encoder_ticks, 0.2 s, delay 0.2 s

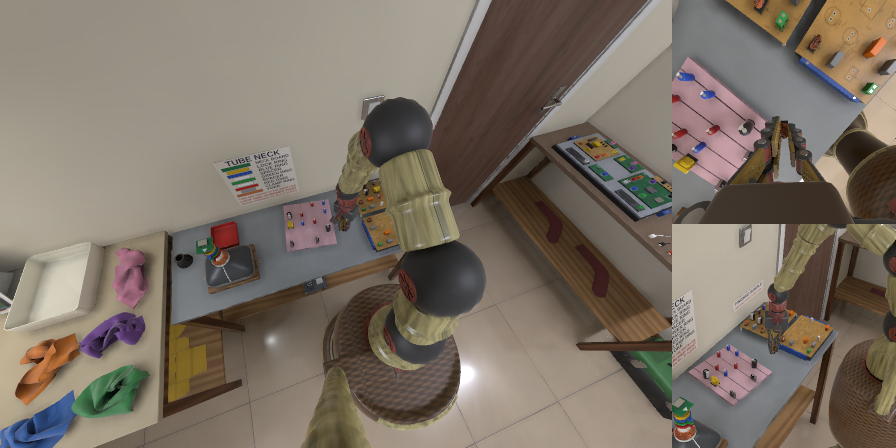R joints -3 16 42 100 2 21 50, 499 32 108, 0 1 -100, -74 -67 -1, 9. Torso joints 268. Camera 42 178 1001, 47 -11 -88, -22 -97 0
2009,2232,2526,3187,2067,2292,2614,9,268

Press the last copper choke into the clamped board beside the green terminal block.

2152,2206,2540,3224,2054,2269,2765,0,268
